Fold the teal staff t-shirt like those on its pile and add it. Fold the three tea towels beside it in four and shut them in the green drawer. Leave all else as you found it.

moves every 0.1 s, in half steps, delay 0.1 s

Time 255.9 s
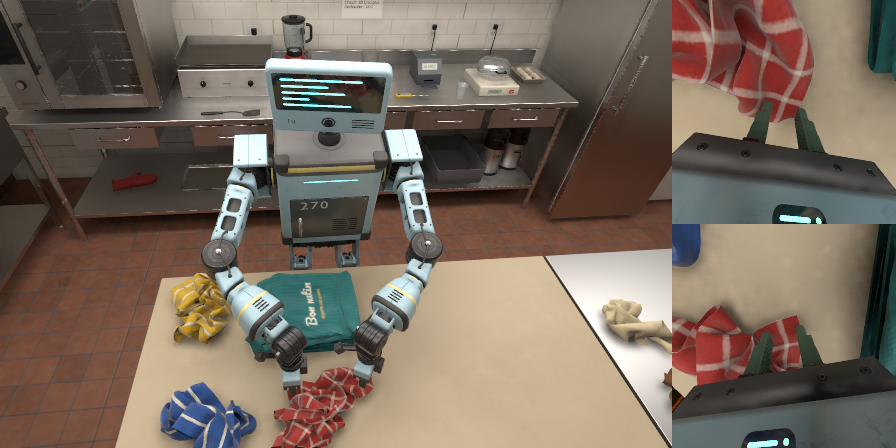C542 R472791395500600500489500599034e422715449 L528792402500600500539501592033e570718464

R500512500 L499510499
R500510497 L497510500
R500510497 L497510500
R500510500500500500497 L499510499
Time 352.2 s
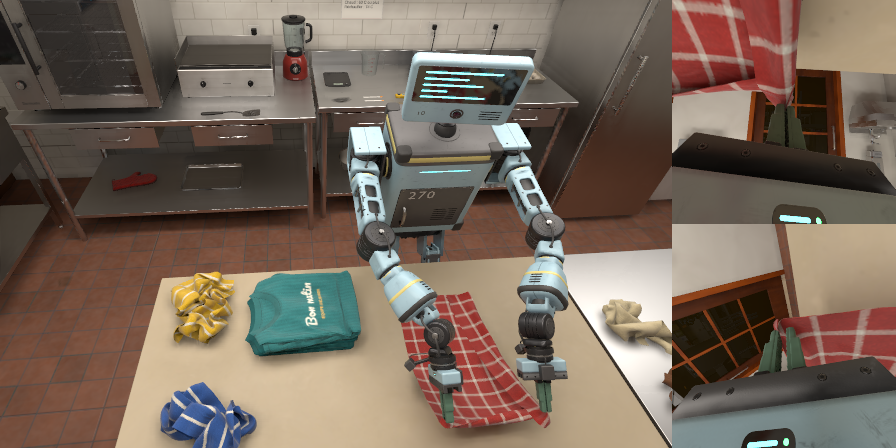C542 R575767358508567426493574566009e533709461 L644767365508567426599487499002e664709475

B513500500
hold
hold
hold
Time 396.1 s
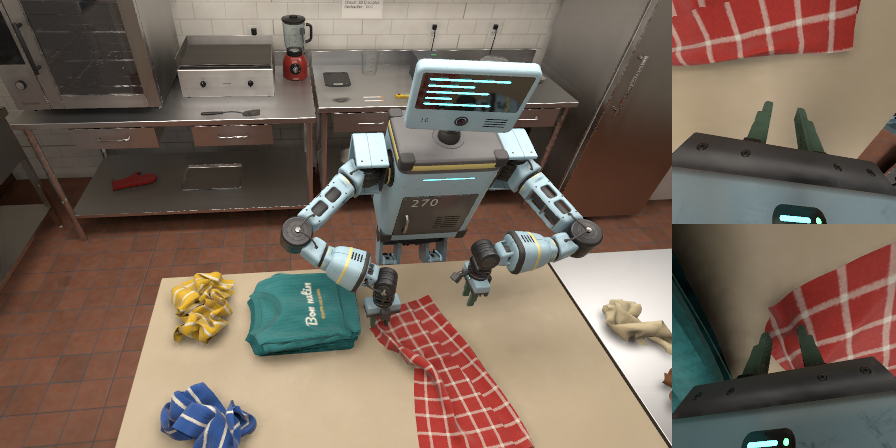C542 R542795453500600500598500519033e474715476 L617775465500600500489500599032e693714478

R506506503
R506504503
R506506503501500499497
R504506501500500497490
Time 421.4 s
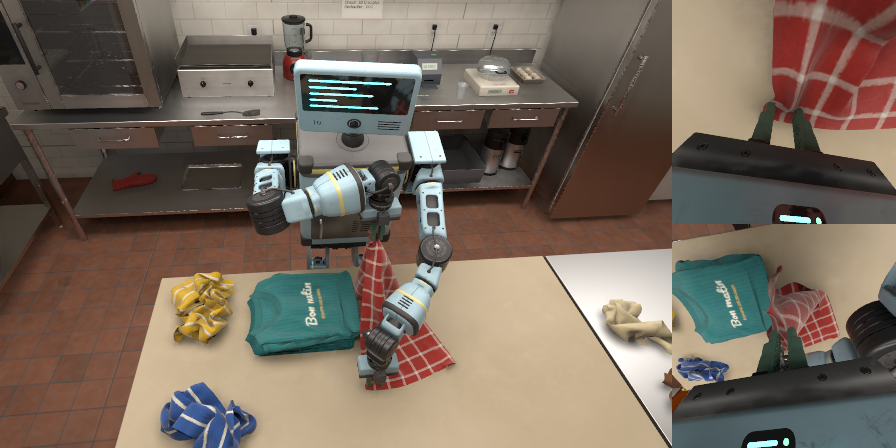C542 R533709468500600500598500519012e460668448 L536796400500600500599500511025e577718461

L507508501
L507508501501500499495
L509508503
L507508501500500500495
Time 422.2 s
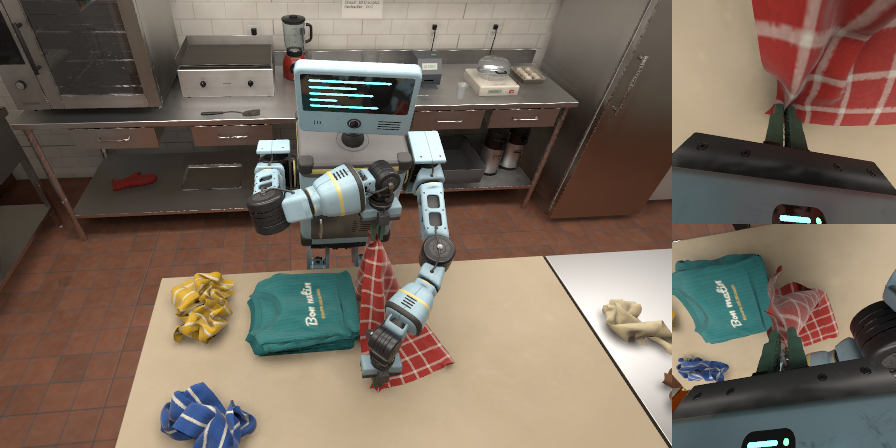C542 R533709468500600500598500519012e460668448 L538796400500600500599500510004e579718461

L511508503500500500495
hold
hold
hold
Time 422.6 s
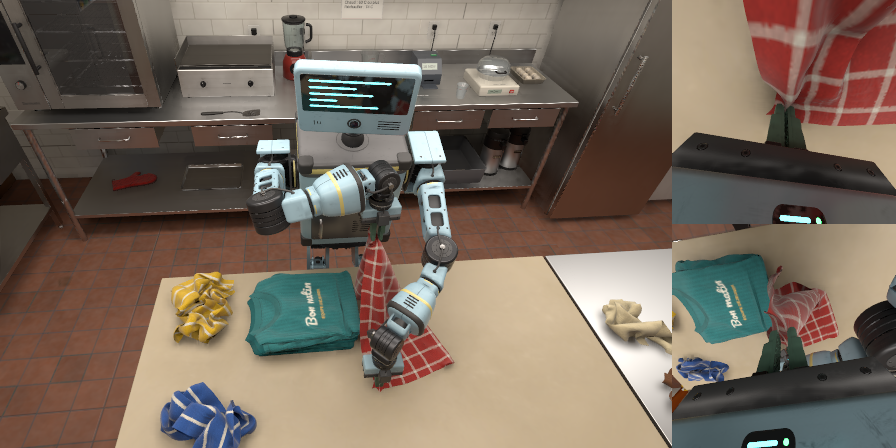C542 R533709468500600500598500519012e460668448 L539796400500600499599500510002e581718461

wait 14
R500488500 L504488501501496499500
R500472500497498500500 L504468504501494499500
R500456500494494500500e499464513 L503440503500494500500
R499450501493494502500e495446520 L506422506501492501500
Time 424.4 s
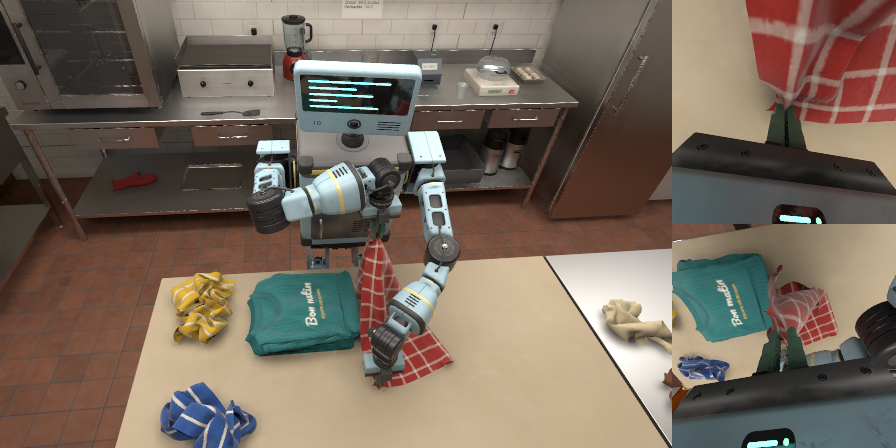C542 R533706468501600499598500520012e461666449 L540793401500600500599500513002e583716461

R497446500492494500500e493446521 L509414508501490501500
R496450499493494499500e495456520 L510418510501490499500
R496454499494494500500e495460520 L512418508501490499500
R496458496493494502500e491454524 L513416510500490500500
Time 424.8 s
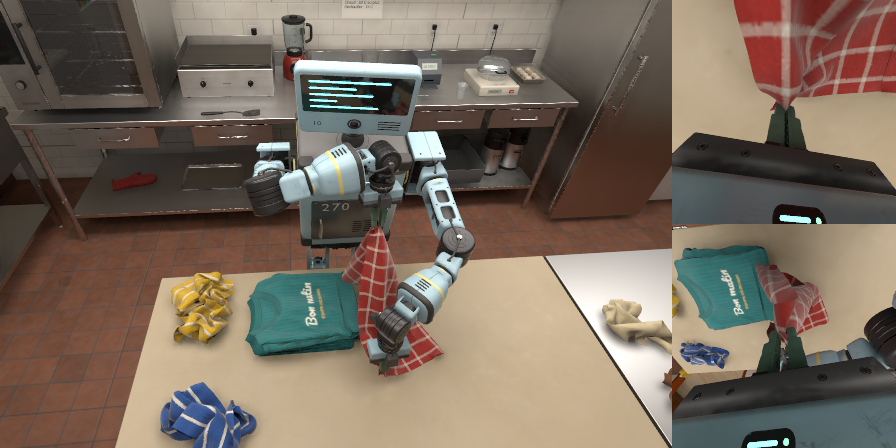C542 R532694468501600494597501525012e460656453 L542775402500600500598500519002e591707460

R496464496493490502500e493466519 L516420510500486500500
R493468496493484502500e495480511 L519418509497482500500
R489472495494482503500e489478512 L521420509494480500500
R483472492494480503500e481470517 L526418511493478502500
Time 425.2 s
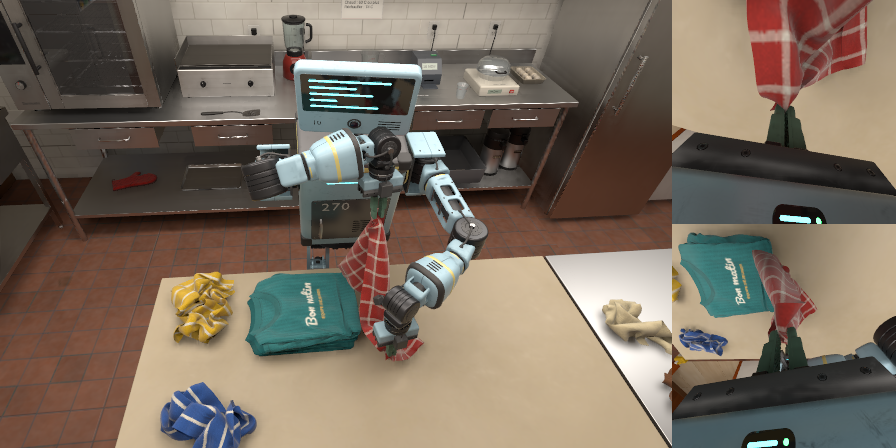C542 R531686467501599489595503532012e458648457 L545756404500600499595500530002e598698460

R479476491496480504500 L529426516494478503500
R476476491496480504500e475478515 L531422513493478502500e526478508
R471480487496480504500e468476516 L536430515494478500500e540470513
R469478487494480503500e468484514 L537426516493478502500
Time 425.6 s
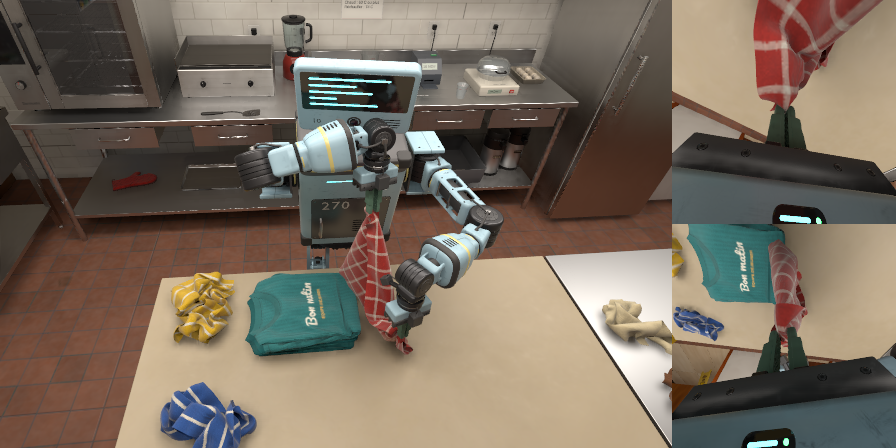C542 R527680466500599485588506546012e453643460 L551738407500600493589503545002e607690463

R466480487494480503500e466498504 L539428517494478503500
R463478487493480504500e464488512 L540422516493478502500
R460482484494480506500e457484517 L541424517493478502500
R459488483496478504500e455496510 L542434520493478502500
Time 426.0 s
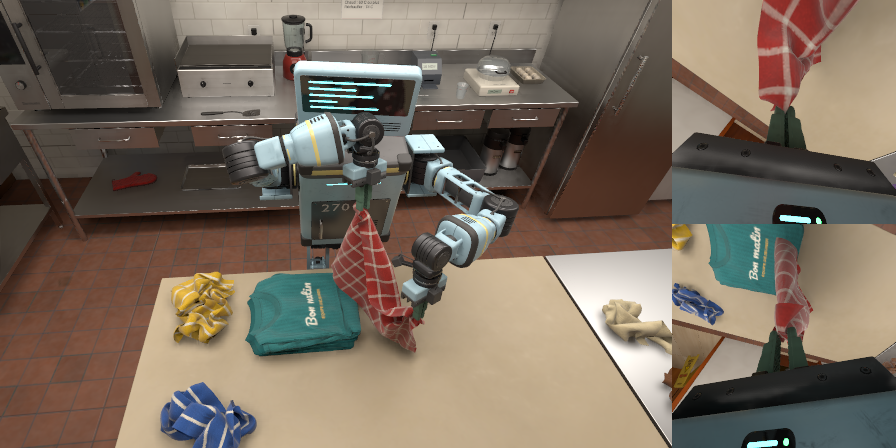C542 R519675463501598481580511559012e445640463 L560721410500599487580508559002e616681467

R457488481494478503500 L542432520493476502500
R453490480494478506500 L542430520493474502500
R450492480494474506500e451506508 L539432523493472502500
R451496479494472506500e445500517 L535438525493470504500
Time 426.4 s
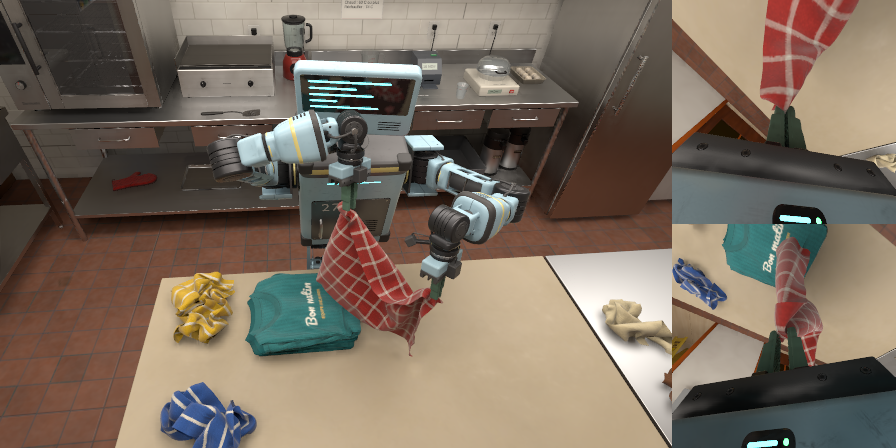C542 R509673459502597477568515571012e436641464 L569706415501598482568512572002e624674473

R453498477495470509500 L530442526494468506500e523466531
R454500476496468510500 L526450530496468507500e522458535
R451500470496468510500e455512510 L523452533495468509500e524462536
R450498466496468510500e455510515 L521456536495468509500e522476532
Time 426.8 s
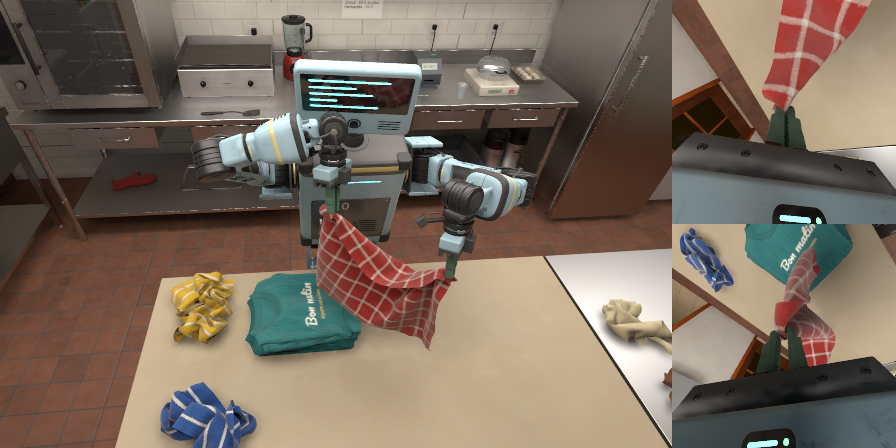C542 R498673454502597474549521585012e425643466 L576693421502597478548519586002e629667480

R450498466496468510500e458518510 L518456542495468509500e522468540
R448498462497468511500e458516512 L517456546495466509500e519466541
R445498459496468510500e457512519 L514458549496466507500e518476539
R444500458496466510500e456520514 L515466551496468507500e519482535
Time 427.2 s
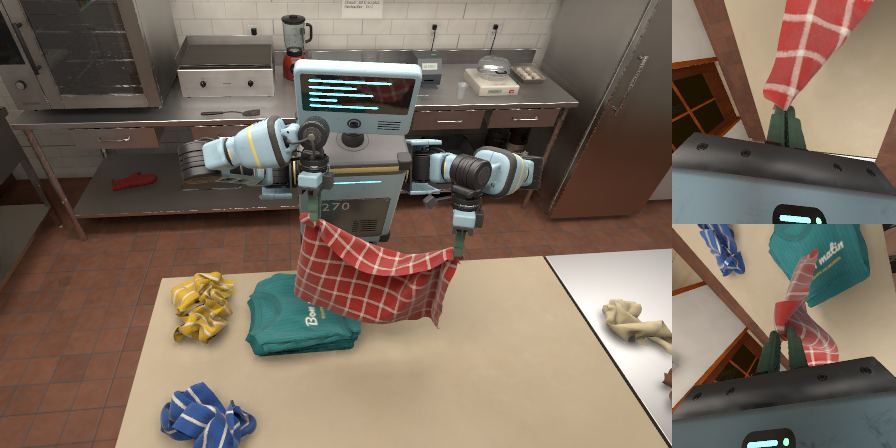C542 R487672446502596472525526593012e415646469 L580683430502596473524525594002e634660489

R442498456496466510500e461526509 L513464551495468509500e519472543
R445500456496470510500 L511466552495468509500e515470545
R455502463497476509500 L510478542497474506500e512482534
R468498473496482507500 L506482531497482506500
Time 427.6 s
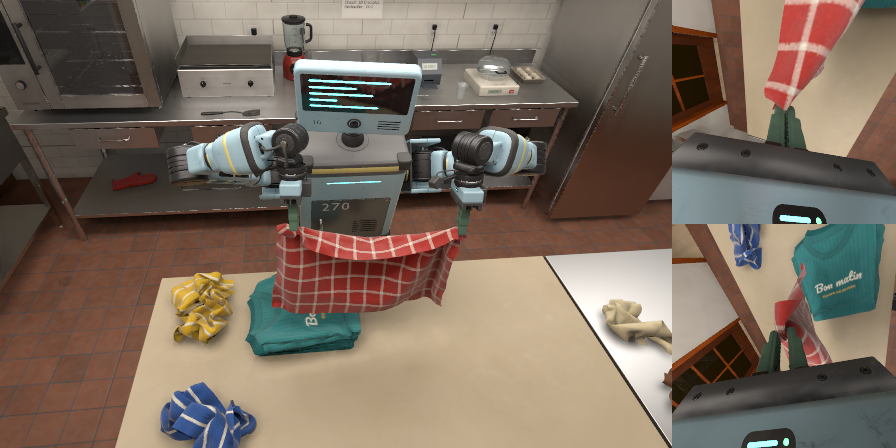C542 R474673437503596471499529596012e406651472 L583675441503596471498529596002e639655498

R483502486499490504500 L505496515500490503500
hold
R500500500
hold
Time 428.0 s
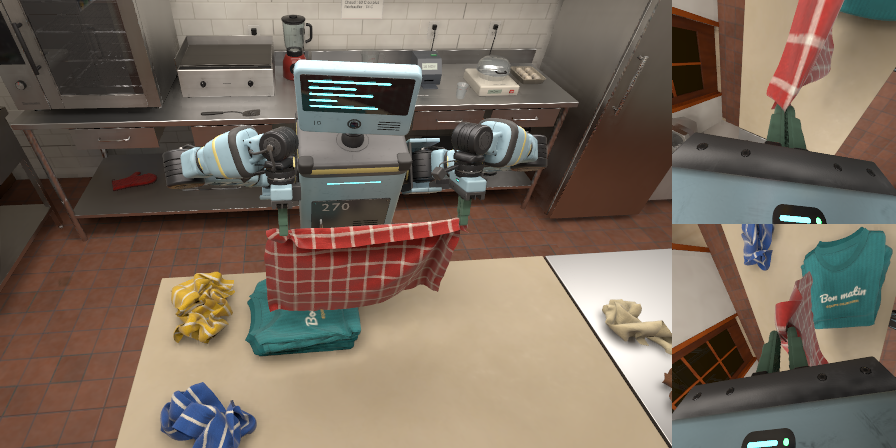C542 R470672433503595469490531595012e404653472 L584673445504595470489531595002e640653501

hold
hold
hold
hold
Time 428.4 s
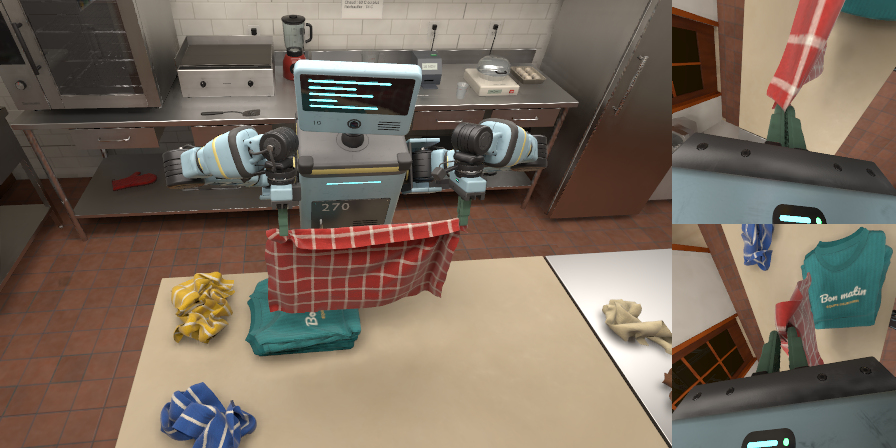C542 R470673433503595469490531595012e404653472 L584673445504595470490530595002e640653501

hold
hold
hold
hold
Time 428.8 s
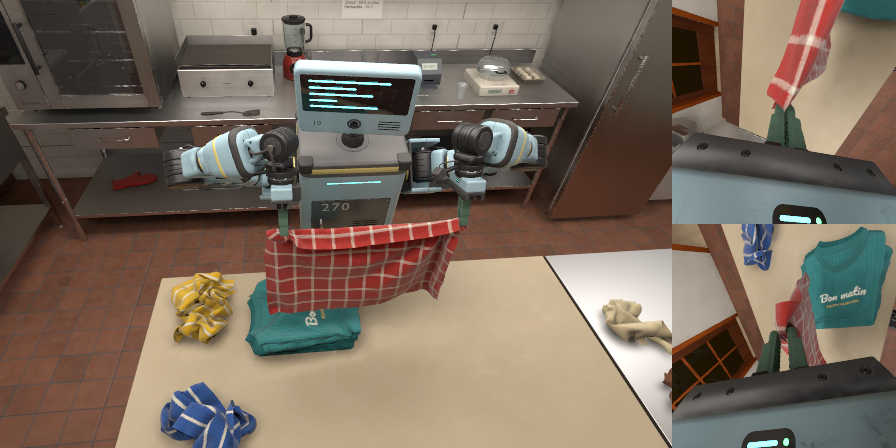C542 R470673433503595469490531595012e404653472 L584673445504595470490530595002e640653501

hold
hold
hold
hold
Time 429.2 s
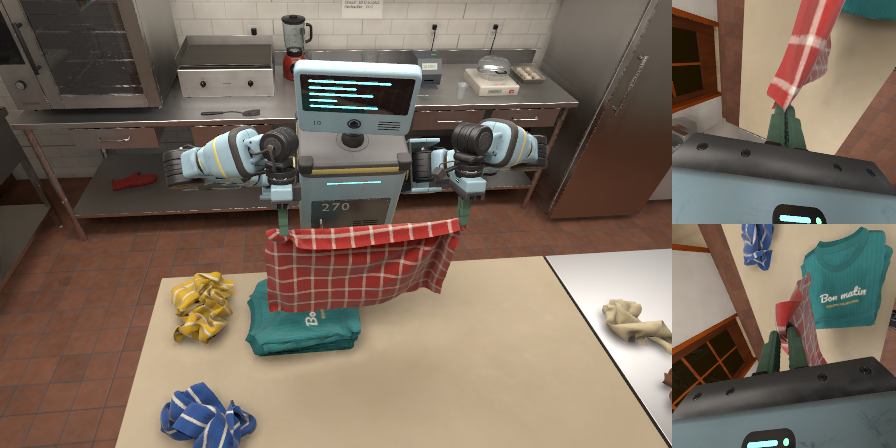C542 R470673433503595469490531595012e404653472 L584673445504595470490530595002e640653501

hold
hold
hold
hold
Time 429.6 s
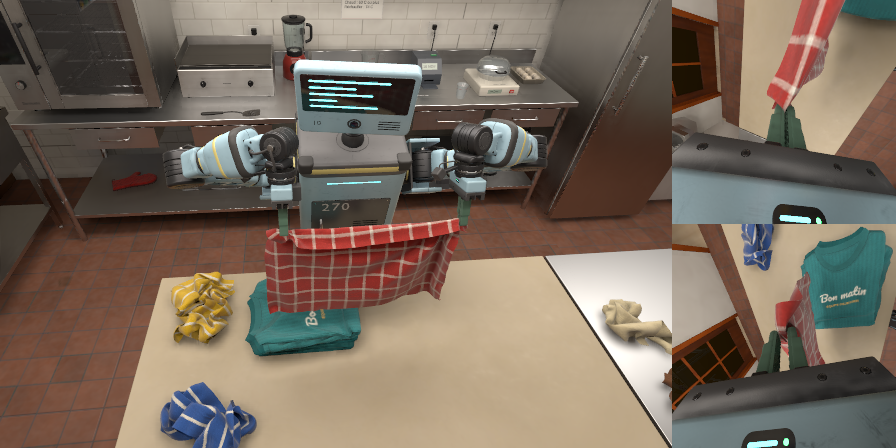C542 R470673433503595469490531595012e404653472 L584673445504595470490530595002e640653501

hold
hold
hold
hold
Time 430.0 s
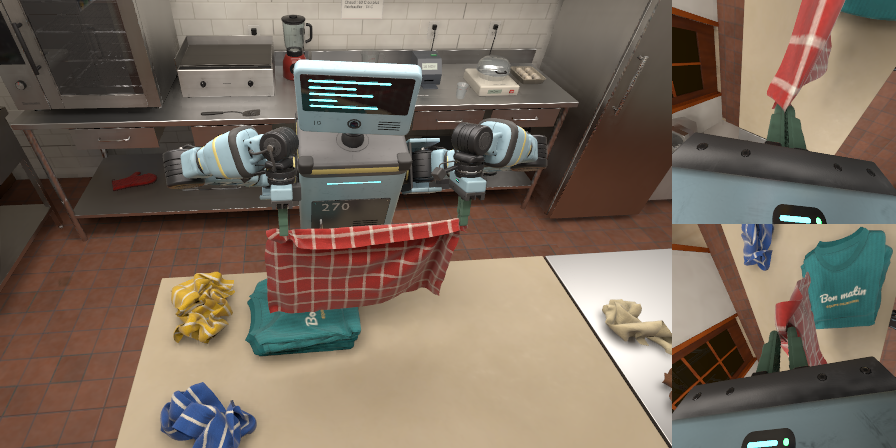C542 R470673433503595469490531595012e404653472 L584673445504595470490530595002e640653501

hold
hold
hold
hold
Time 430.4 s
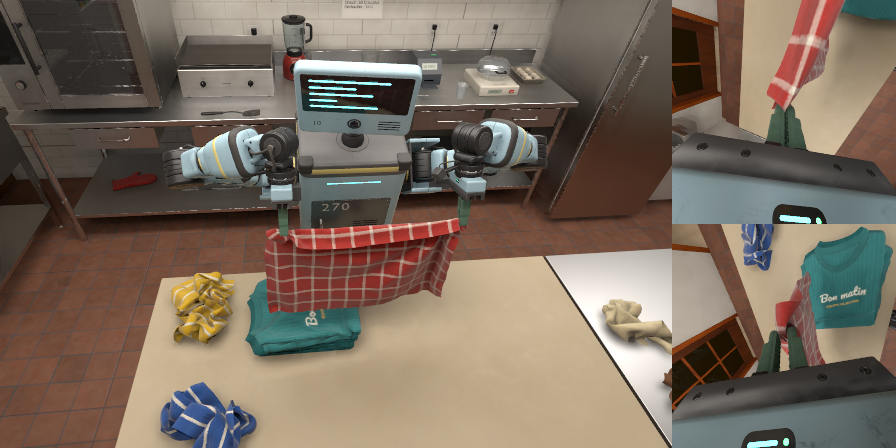C542 R470673433503595469490531595012e404653472 L584673445504595470490530595002e640653501

hold
hold
hold
hold
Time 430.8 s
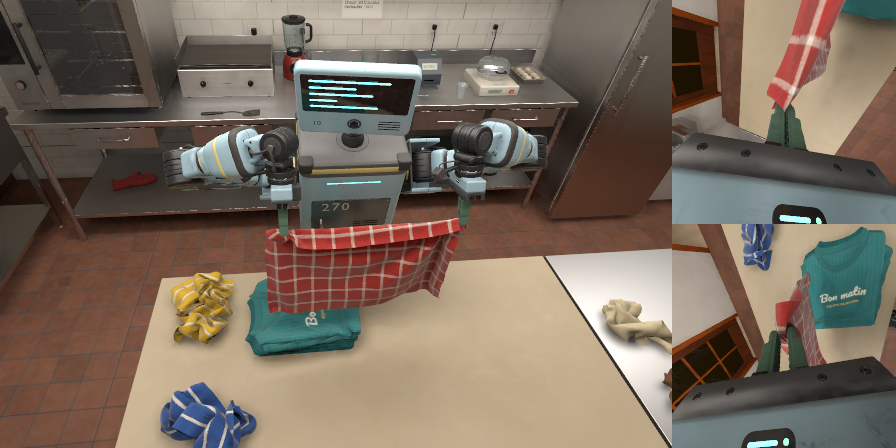C542 R470673433503595469490531595012e404653472 L584673445504595470490530595002e640653501

hold
hold
hold
hold
B500503500
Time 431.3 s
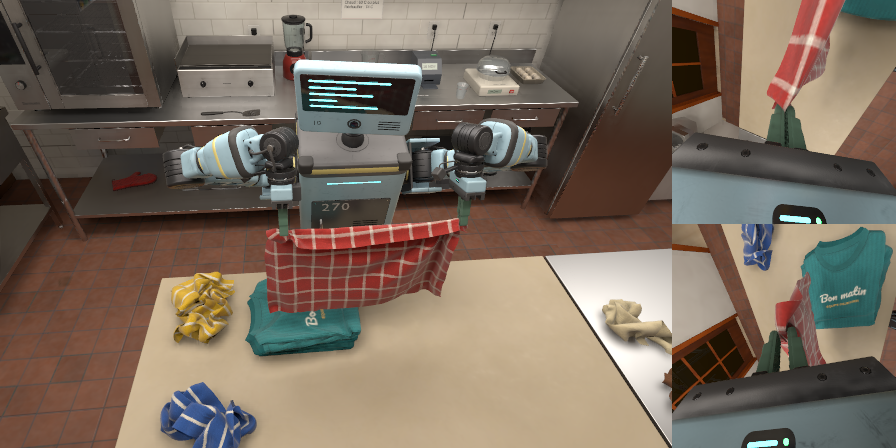C542 R470673433503595469490531595012e404653472 L584673445504595470490530595002e640653501

B500507500
B500511500
B500515500
B500519500
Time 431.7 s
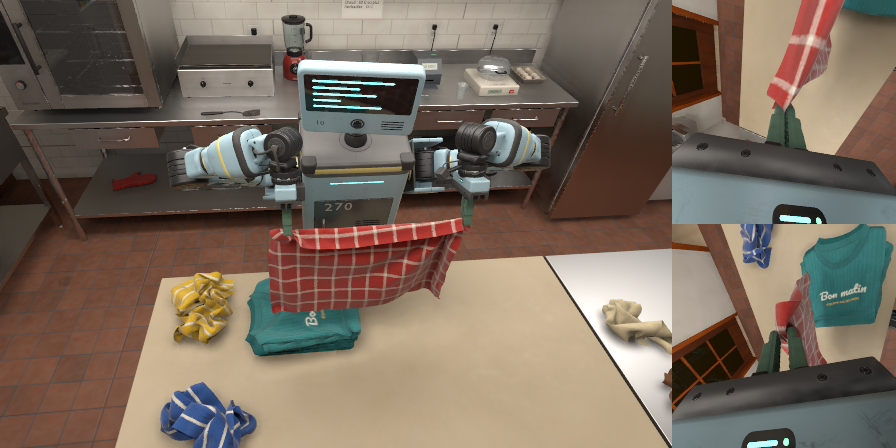C542 R473673434503595469490531595012e406653473 L587673446504595470490530595002e642653501

B500522501
B500524501
B500527500
B500530500
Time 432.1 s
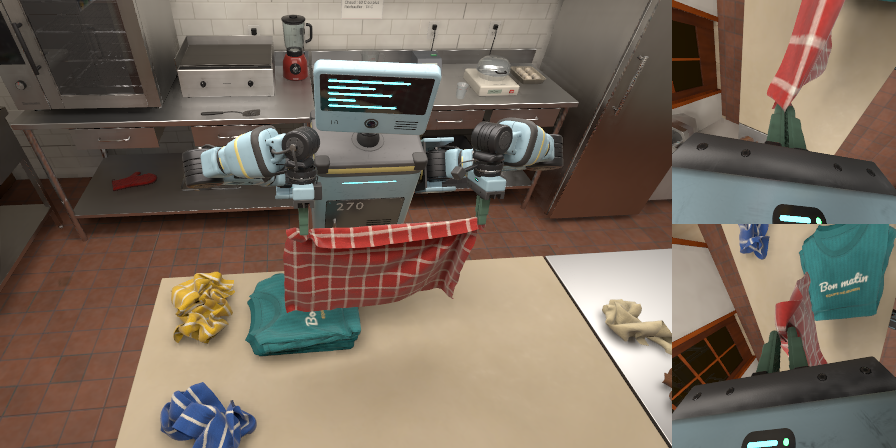C542 R484673435503595469490531595012e416653473 L598673447504595470490530595002e652653502

B500533501
B500535501
B500536500
L500500500 B500537500
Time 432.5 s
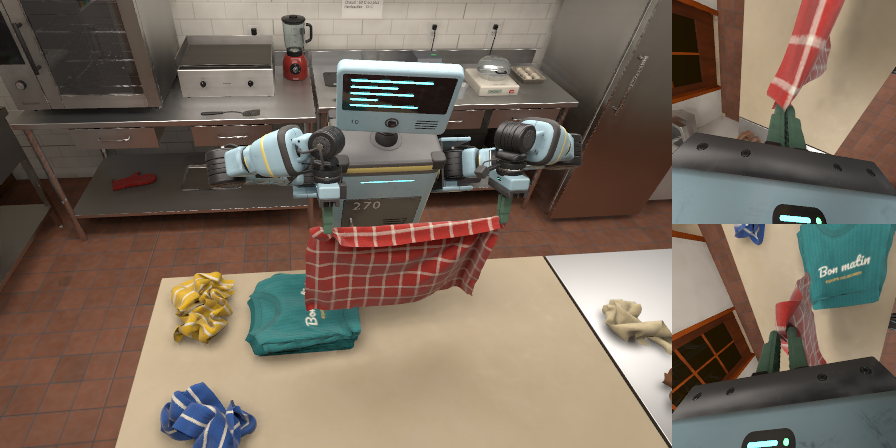C542 R499673436503595469489531595012e430653475 L613673448504595470489530595002e666653504

B500537501
B500537501
B500537500
B500537500
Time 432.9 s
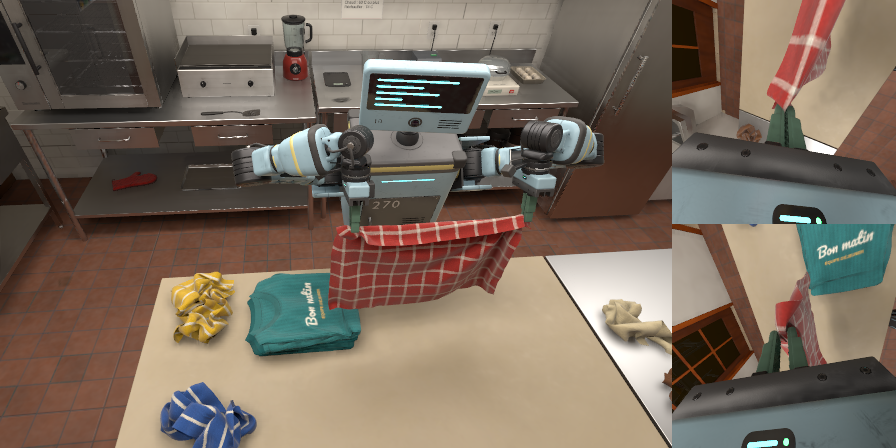C542 R515673438503595469489531595012e447653476 L629673450504595470489530595002e683653506

B500536501
B500534501
B499532500
B499530500
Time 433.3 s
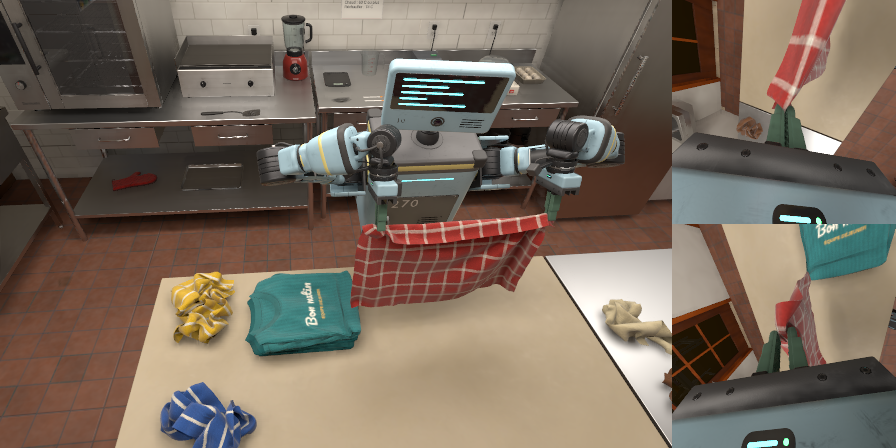C542 R531673439503595469489531595012e463653478 L645673452504595470489530595002e698653508

B500527501
B500524501
B500521500
B500518500
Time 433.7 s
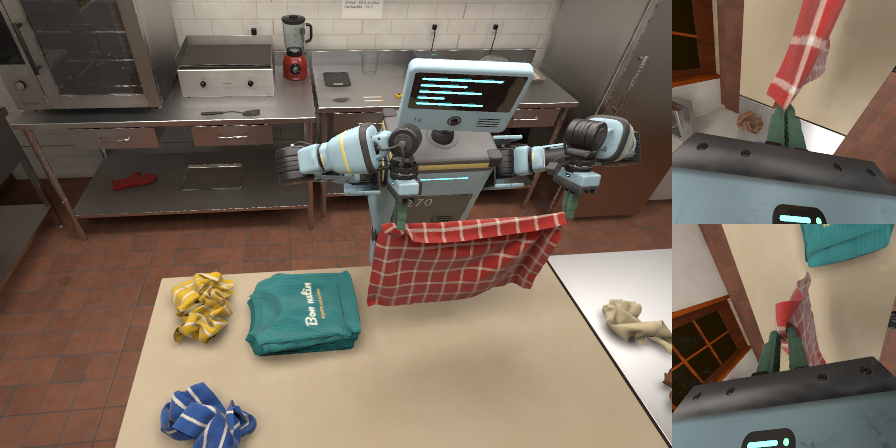C542 R543673441503595469489531595012e475653479 L657673454504595470489530595002e711653510

B500514500
B500510500
B500506500
hold
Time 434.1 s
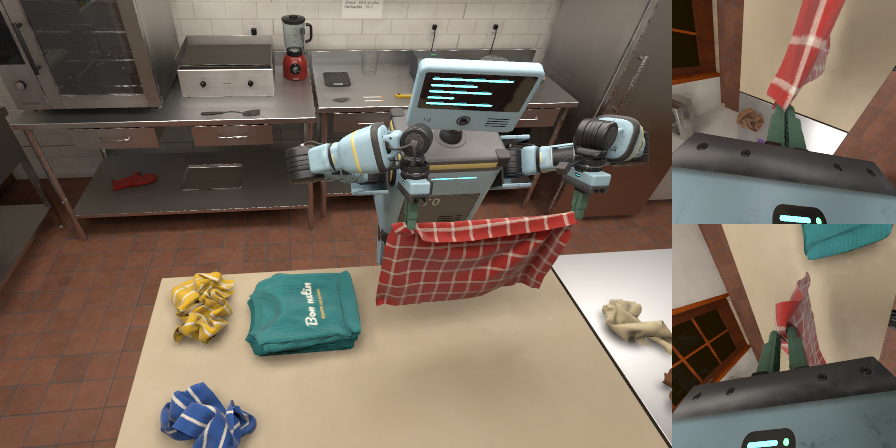C542 R549672442503595469489531595012e482653480 L663673454504595470489530595002e717653510

hold
hold
hold
hold
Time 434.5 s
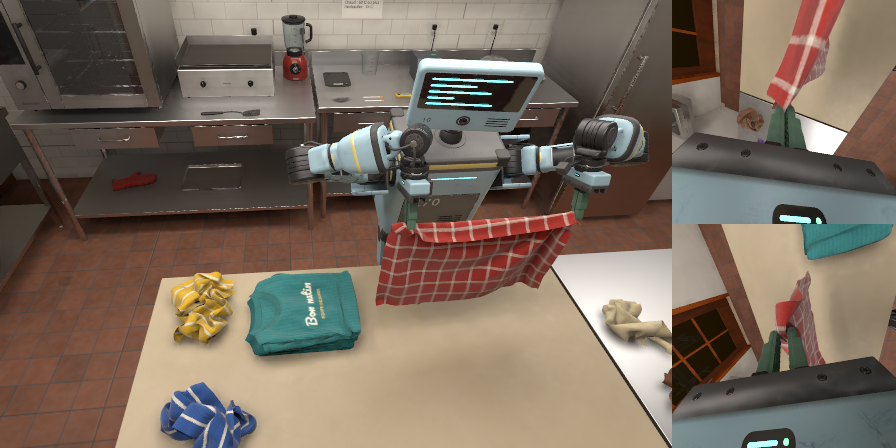C542 R548673441503595470489531595012e482653480 L662673454504595470489530595002e718653510

hold
hold
hold
R500508486 L501508484
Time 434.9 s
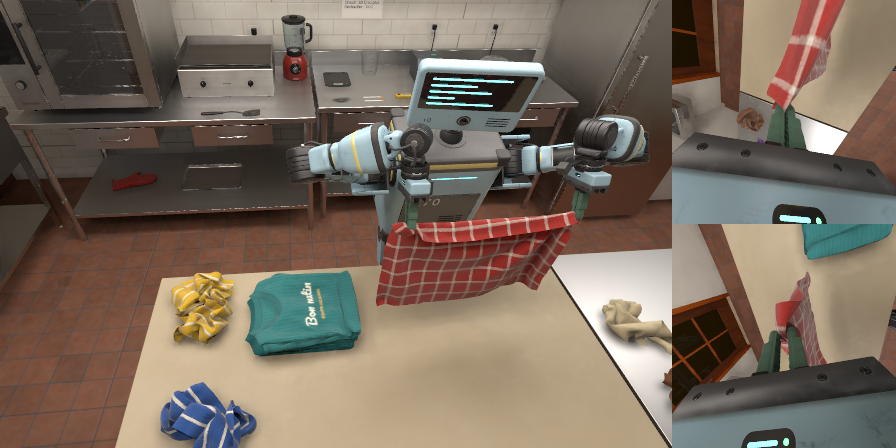C542 R549673442503595470489531595012e482653480 L662673454504595470489530595002e718653510

R502518469497500500500 L503518467497500500500
R503530450 L506530450
R504538438496500499500 L507536438497500500500
R505540433496500499500 L507538432494500500500
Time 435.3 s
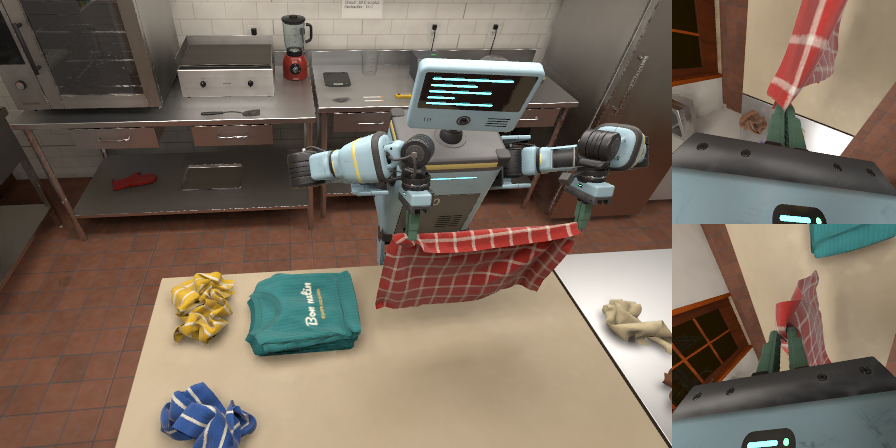C542 R549677433503595468489532594012e483656478 L663678446504595469489531594002e717655508

R505540433496500499500 L507538432
R505538433496500499500e511518483 L507538435494502500500
R503540433494500500500e512514484 L505540433
R504540435 L507538432494500500500e487512476
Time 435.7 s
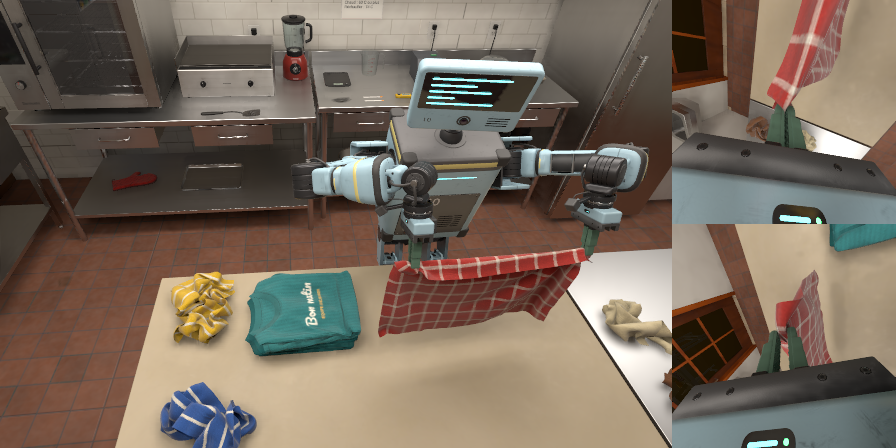C542 R550686418504594466490534593012e485661473 L665687431504594466490535593002e715660502

R504540435496500499500 L507538435
R503528448 L506528448496500499500
R502522463497500500500 L505522463497500500500
R502510483 L502510483497500500500
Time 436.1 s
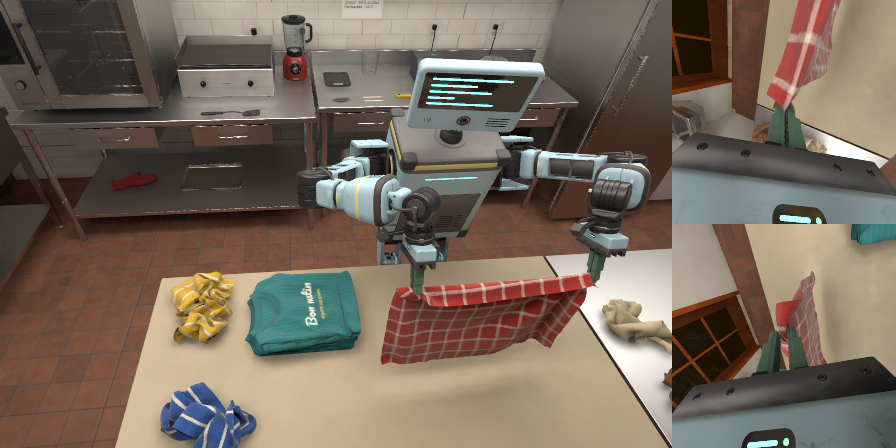C542 R550694406504593464490537593012e489664469 L666695418504593464490537593002e712663496

hold
R499500501
hold
hold
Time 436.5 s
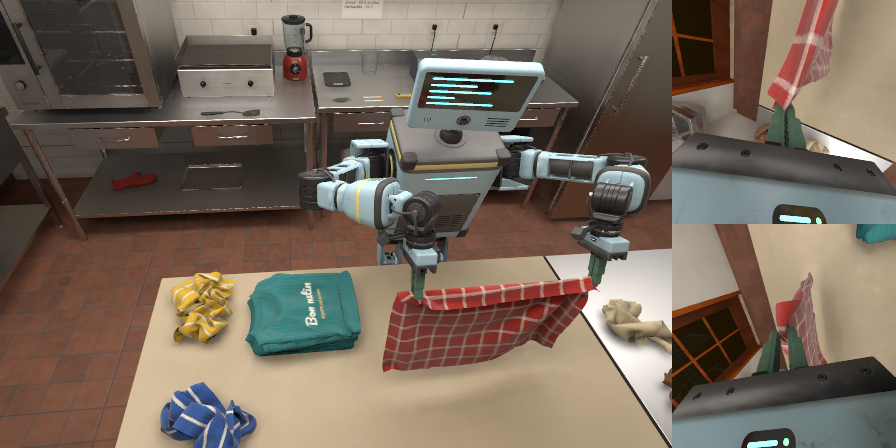C542 R550695405504593463490537592012e490665468 L666695417504593463490538592002e711663495

hold
hold
hold
R497498500 L503498500
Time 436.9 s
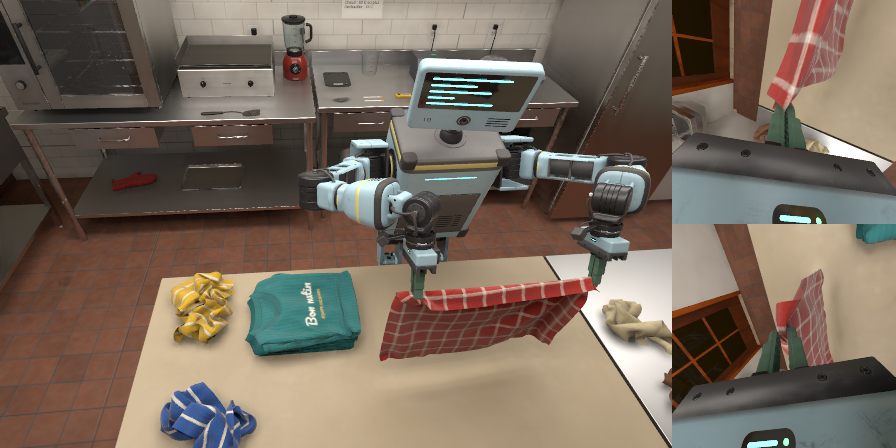C542 R550695404504593463490537592012e490665468 L666695417504593463490537592002e711663495

R493500499 L507500498
R490500499 L508500500
R490500499 L510500501
R489500497 L510498501
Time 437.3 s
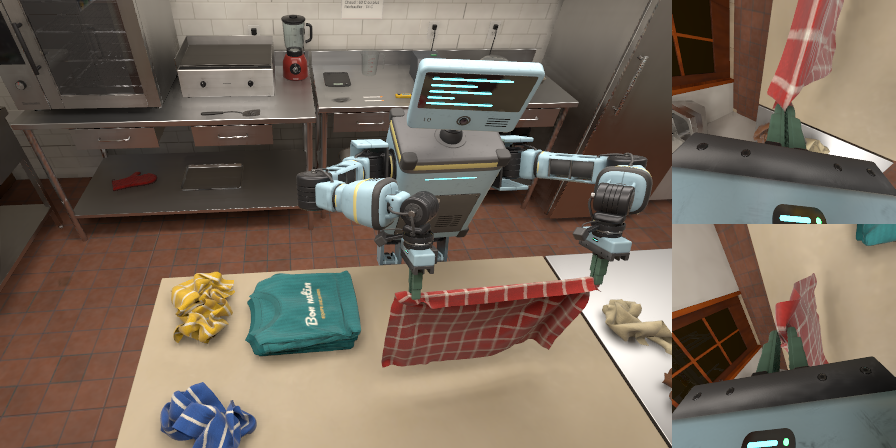C542 R549695404504593463490537592012e489666469 L668695417504593463490537592002e712664495

R501500501 L500500500
hold
R503500500 L497500500
hold
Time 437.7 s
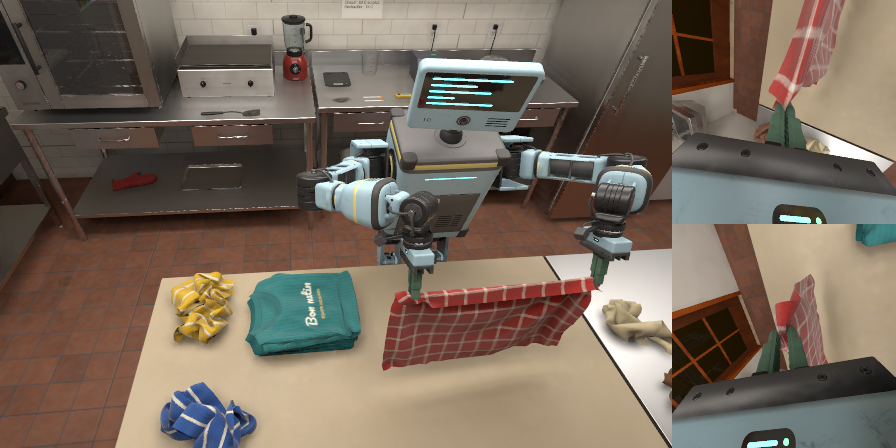C542 R549695404504593463490537592012e489666469 L668695417504593463490537592002e712664496

hold
L500500500
hold
hold
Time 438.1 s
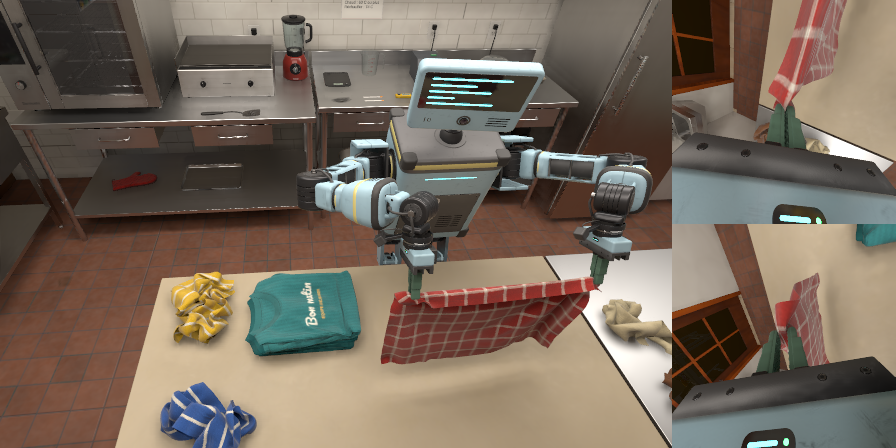C542 R549695404504593463490537592012e489666469 L668695417504593463490537592002e712664496

hold
hold
hold
hold
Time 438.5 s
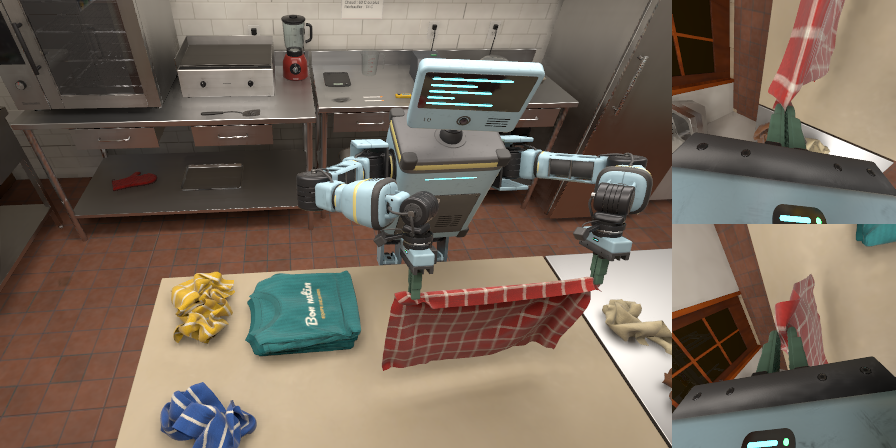C542 R549695404504593463490537592012e489666469 L668695417504593463490537592002e712664496

hold
hold
hold
hold
